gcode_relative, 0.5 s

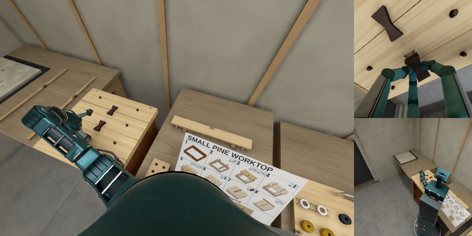R 451 426 147, -6 5 -100, -100 -6 6, 11, tips 0 -8 152, 24 14 153, -5 3 152. Base. Camera 103 -3 763, 58 -3 -82, -6 -100 0

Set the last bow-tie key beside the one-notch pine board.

G91 G1 X0.0 Y7.6 Z-7.5 A1.6 B-0.1 C1.0 S0.0
